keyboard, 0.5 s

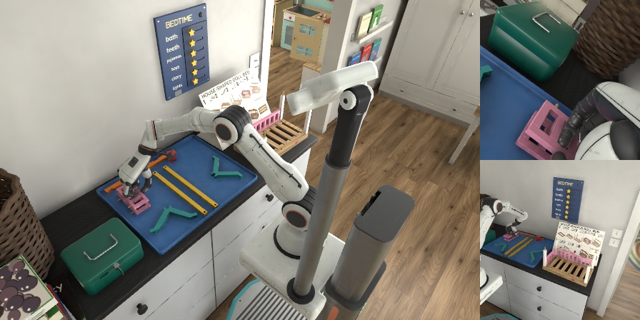R -405 1048 945, -1 100 0, -69 -1 -72, 0, tips 25 52 154, 26 81 156, 9 62 90, -14 59 81, -31 59 73. Base. Camera 1086, 1 67 75, 100 -2 0

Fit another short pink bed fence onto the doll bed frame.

> r19 ring -1 1 -1
